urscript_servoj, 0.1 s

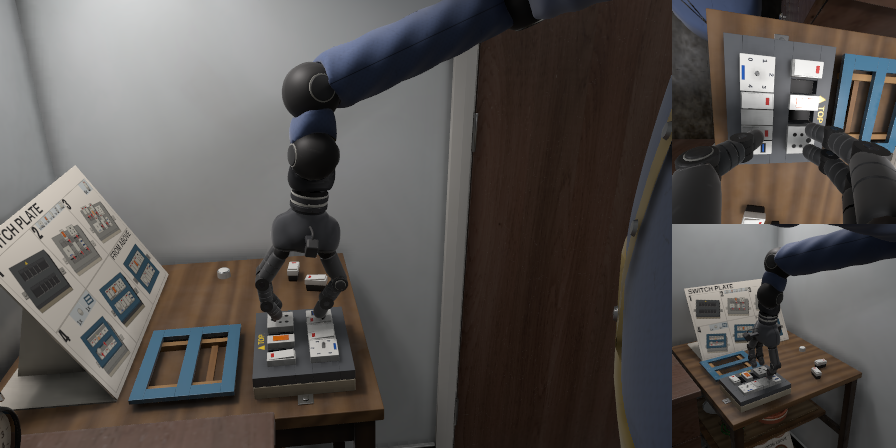R joints 74 60 -99 116 -65 -20 109, 633 -332 83, 12 7 -99, 84 53 14, 52, tips 0 -38 178, 15 36 178, -15 36 178. Torso joints 833. Base. Camera 195 372 567, 42 -82 -38, -89 -45 -3
servoj([1.2964, 1.0436, -1.7219, 2.0178, -1.1357, -0.3492, 1.9043])
rq_move(168)
set_thumb([0.000, -0.038, 0.178])
set_index([0.015, 0.036, 0.178])
set_middle([-0.015, 0.036, 0.178])
set_torso([0.833])
set_base([0.000, 0.000, 0.0000])

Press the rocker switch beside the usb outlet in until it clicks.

servoj([1.3352, 1.0747, -1.7039, 2.0208, -1.1677, -0.3089, 1.7627])
rq_move(155)
set_thumb([0.000, -0.044, 0.178])
set_index([0.015, 0.037, 0.178])
set_middle([-0.015, 0.037, 0.178])
set_base([0.000, 0.000, -0.0006])
